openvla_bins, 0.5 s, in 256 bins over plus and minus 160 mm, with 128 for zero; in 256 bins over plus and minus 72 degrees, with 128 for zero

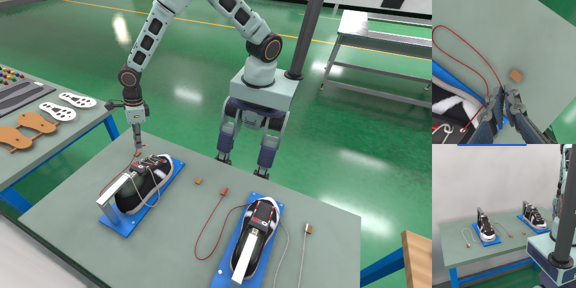R -317 -3 864, -13 79 60, -42 -59 69, 5. Base. Camera 698, 2 -71 -71

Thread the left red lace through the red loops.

157 120 108 109 167 177 0 128 128 128
